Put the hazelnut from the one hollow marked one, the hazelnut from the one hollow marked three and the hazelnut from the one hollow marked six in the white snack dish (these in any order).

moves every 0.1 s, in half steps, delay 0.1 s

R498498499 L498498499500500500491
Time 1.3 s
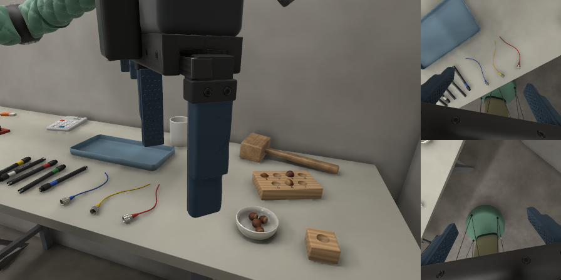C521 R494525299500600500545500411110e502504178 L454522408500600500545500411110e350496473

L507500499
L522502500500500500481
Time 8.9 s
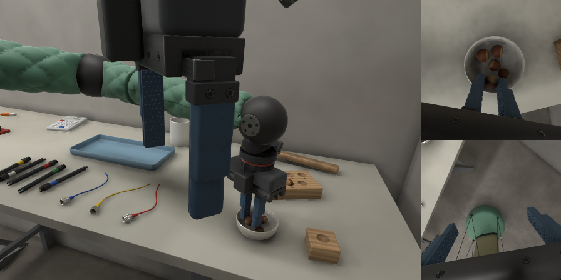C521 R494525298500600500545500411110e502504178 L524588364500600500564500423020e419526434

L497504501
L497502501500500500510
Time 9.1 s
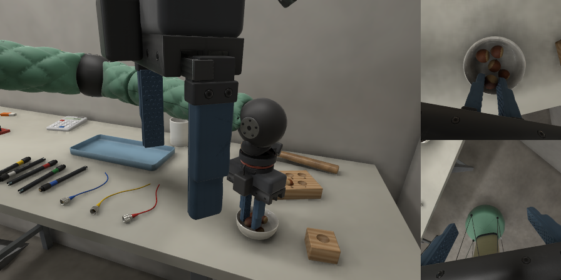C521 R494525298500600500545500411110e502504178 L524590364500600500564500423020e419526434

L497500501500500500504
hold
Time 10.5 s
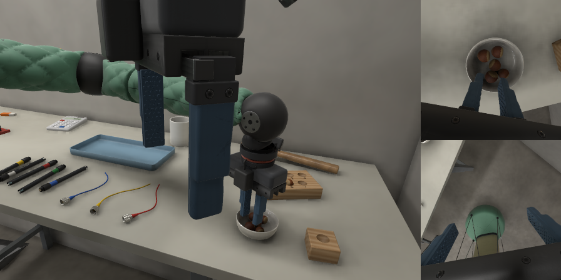C521 R494525298500600500545500411110e502504178 L525586365500600500564500423024e418525434

L548456563
L557468576e524484478
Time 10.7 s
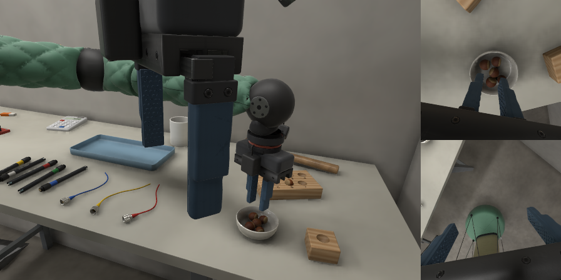C521 R494525298500600500545500411110e502504178 L529580371500600500564500423028e419522434

L561476582e525486474
L561482582e531492468
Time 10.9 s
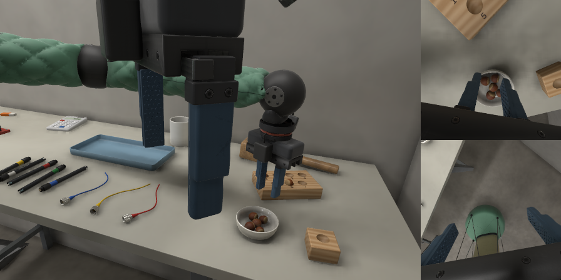C521 R494525298500600500545500411110e502504178 L536578379499600500564501423031e420520433

L561490582501502498500e533498463
L558496579e539500456
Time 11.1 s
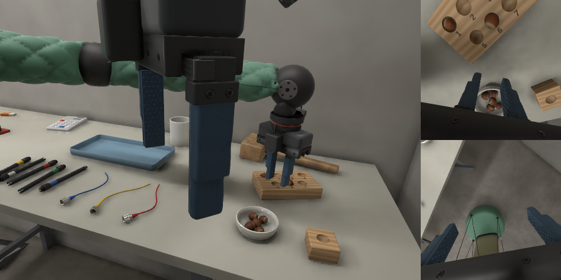C521 R494525298500600500545500411110e502504178 L541577386499600500564501423031e423518431

L549504565e537500456
L538512551
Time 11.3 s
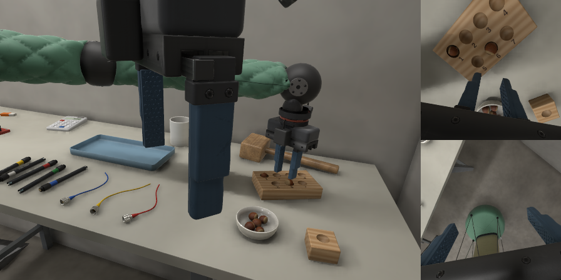C521 R494525298500600500545500411110e502504178 L550577397499600500563500423031e425518428

L521516535
L509516518501502498500
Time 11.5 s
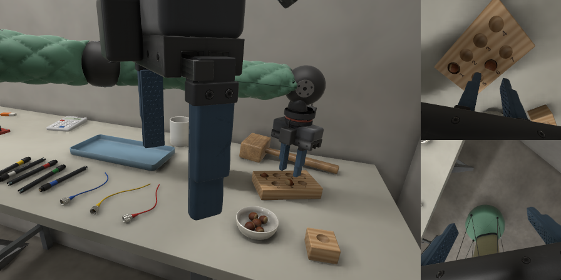C521 R494525298500600500545500411110e502504178 L553579402499600500563500423031e428517426

L501508507
hold
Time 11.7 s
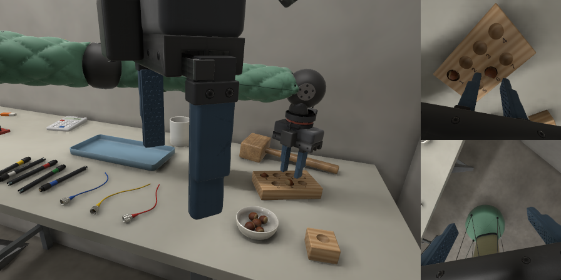C521 R494525298500600500545500411110e502504178 L554581403500600500563500422031e428518424

hold
hold
L498514499
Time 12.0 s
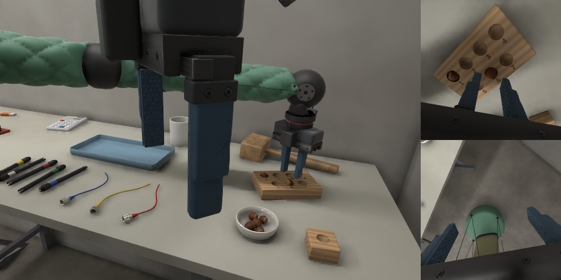C521 R494525298500600500545500411110e502504178 L554581403500600500563500422031e428518425

L500528500
L497528501
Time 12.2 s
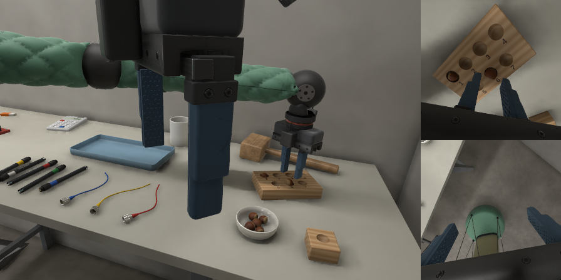C521 R494525298500600500545500411110e502504178 L555582403500600500563500422031e429519424

L497518501
L496510500
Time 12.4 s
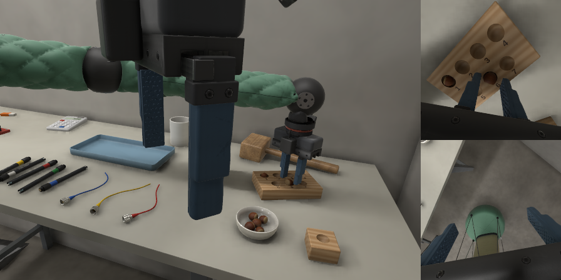C521 R494525298500600500545500411110e502504178 L555586403500600500563500422031e429521424

L496504500
hold
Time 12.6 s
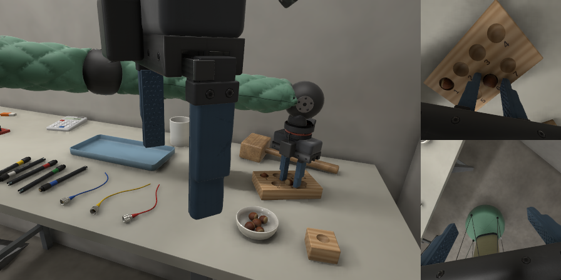C521 R494525298500600500545500411110e502504178 L555587403500600500563500422031e429522423

L498498499500500500483
hold
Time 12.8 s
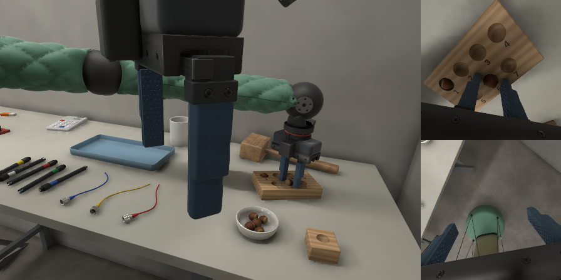C521 R494525298500600500545500411110e502504178 L555587403500600500563500422031e429522424

hold
hold
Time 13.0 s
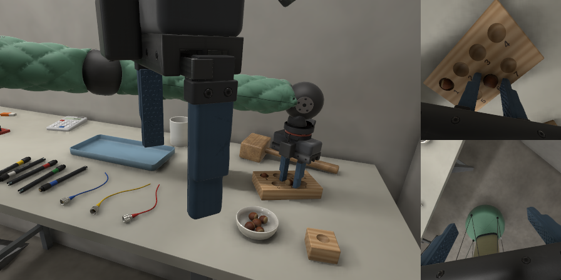C521 R494525298500600500545500411110e502504178 L555587403500600500563500422031e429522423

hold
hold
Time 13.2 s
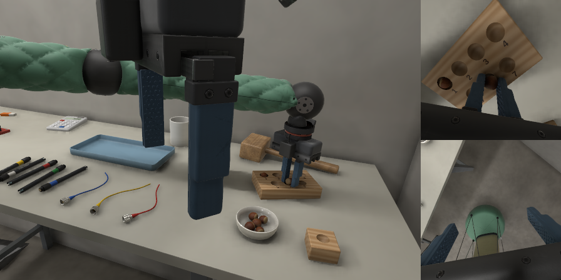C521 R494525298500600500545500411110e502504178 L555587403500600500563500422019e429522423

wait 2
L497488501
L496476500
L492458494500510500500
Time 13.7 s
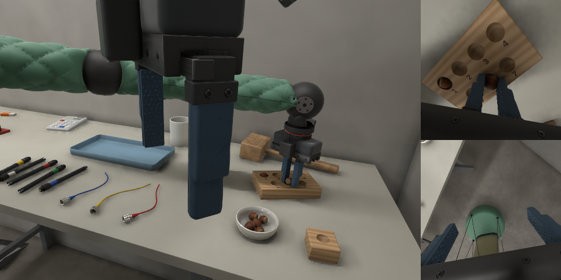C521 R494525298500600500545500411110e502504178 L555587403500600500563500422019e429522423

L484450481500520500500e508480493
L472454460498526499500e504482500
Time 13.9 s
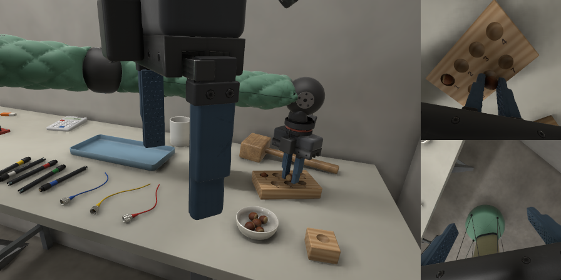C521 R494525298500600500545500411110e502504178 L555585403500600501562500422019e428520424

L462464440498530499500
L457480428500534500500
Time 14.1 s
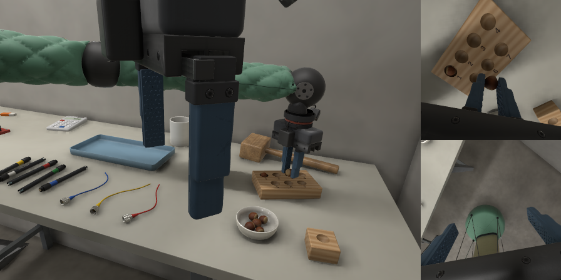C521 R494525298500600500545500411110e502504178 L553579400500600501555500416019e427517427

L454488425499536502500
L454498425499538502500
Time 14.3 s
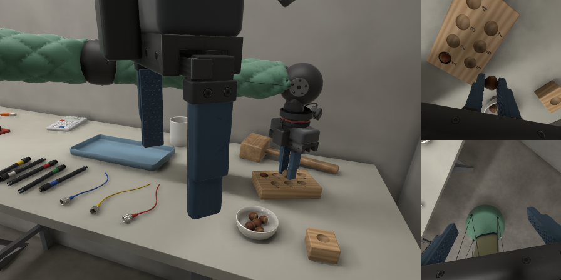C521 R494525298500600500545500411110e502504178 L547576390501600501541500409019e425517429

L456504426499538502500e506508492
L458510431499538502500
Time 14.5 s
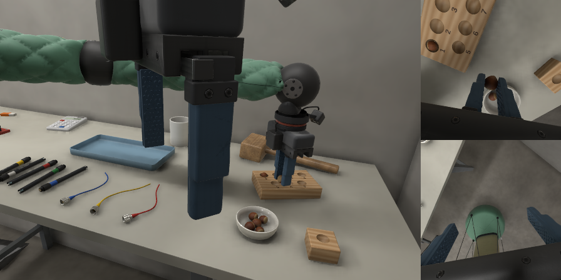C521 R494525298500600500545500411110e502504178 L543576382500600501528500404019e424518430

L461514442500536500500
L467518453500536500500
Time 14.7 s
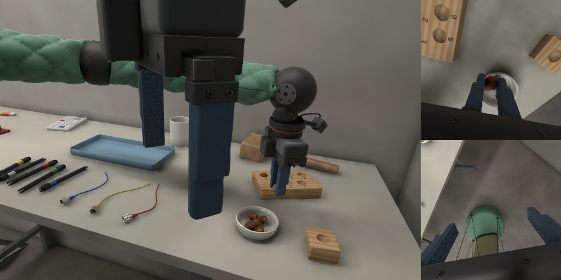C521 R494525298500600500545500411110e502504178 L538577375500600501513501401019e424517430

L476520466499534502500
L485518480497530501500
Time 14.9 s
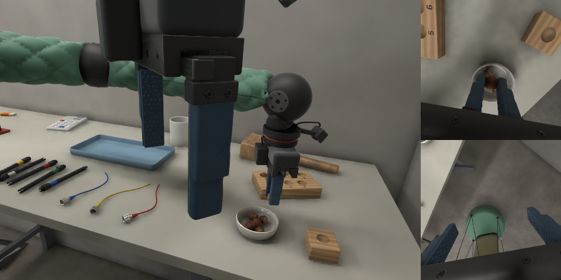C521 R494525298500600500545500411110e502504178 L535579369500600501500501400019e423519430

L494514490498526499500
L496506498500516500500
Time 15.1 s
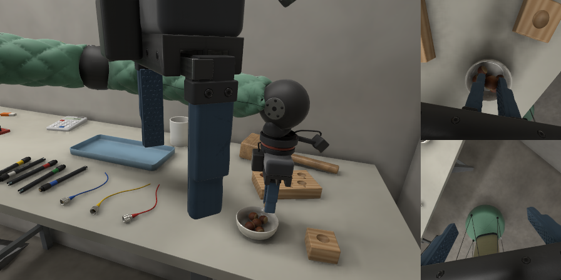C521 R494525298500600500545500411110e502504178 L533581367500600500490500400019e423521430

hold
hold
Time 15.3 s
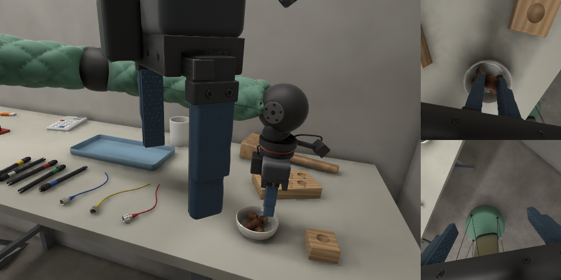C521 R494525298500600500545500411110e502504178 L533583366500600500481500402019e423521430

L498510499
L500524500
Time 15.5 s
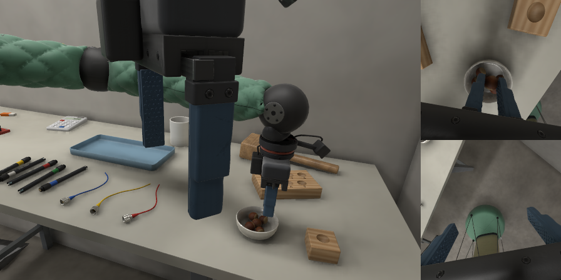C521 R494525298500600500545500411110e502504178 L533583366500600500481500402019e423521430

L499528502e509514486
L497522501
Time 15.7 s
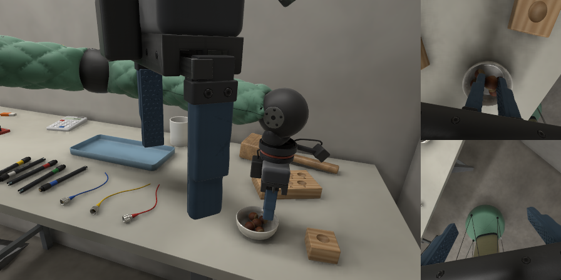C521 R494525298500600500545500411110e502504178 L533586366500600500481500402019e424523429

L496512500
L496504498501500498510
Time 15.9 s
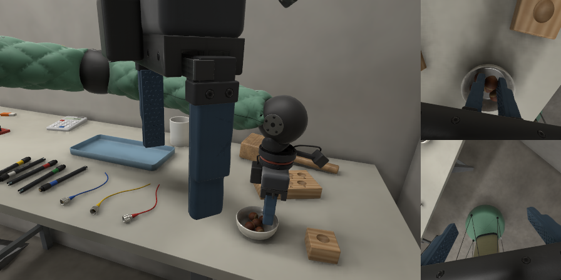C521 R494525298500600500545500411110e502504178 L534589366500600500481500402019e424523429

L497498501501500498504
L497498501
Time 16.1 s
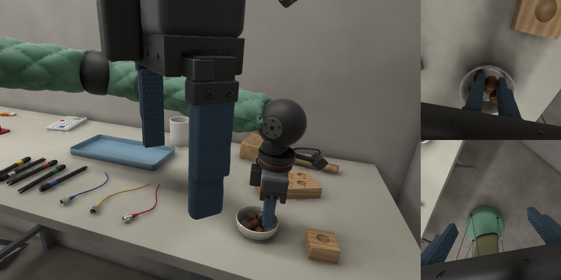C521 R494525298500600500545500411110e502504178 L533590366500600501481501402019e423523429

hold
hold
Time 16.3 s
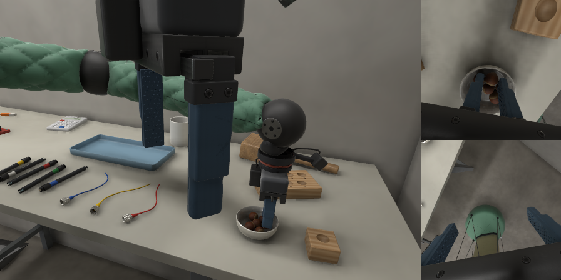C521 R494525298500600500545500411110e502504178 L533590366500600501481501402023e423523429

hold
hold
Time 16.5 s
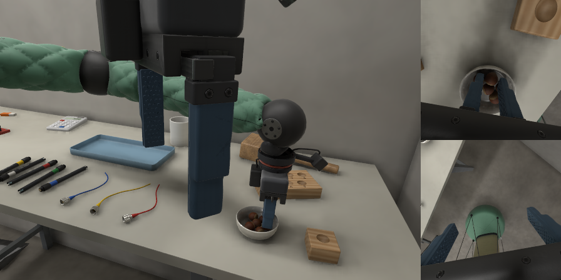C521 R494525298500600500545500411110e502504178 L533590366500600501481501402023e423524429

hold
L497486501
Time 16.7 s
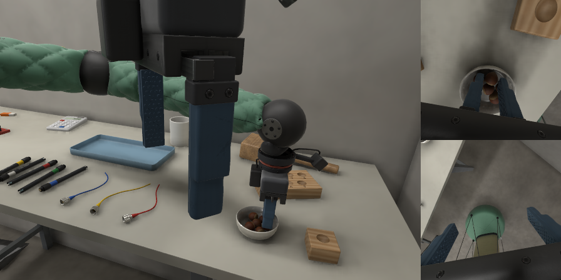C521 R494525298500600500545500411110e502504178 L533590366500600501481501402023e423524429

L498474504
L499460515498506499500
